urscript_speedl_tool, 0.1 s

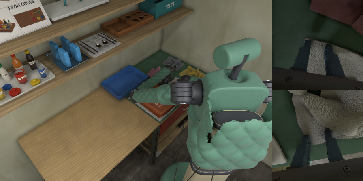R 459 1424 1368, 0 100 1, 70 0 71, 26. L 315 1424 1513, 1 100 0, 70 0 72, 26. Base. Camera 1440, 0 71 71, 100 0 0

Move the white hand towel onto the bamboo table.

speedl(in_tool([0.001, 0.011, 0.005, 0.00, 0.00, 0.00]), a=5) # right
rq_move(206) # right
speedl(in_tool([0.000, 0.004, -0.004, -0.03, 0.02, 0.00]), a=5) # left
rq_move(208) # left
set_base([0.000, 0.000, 0.00])
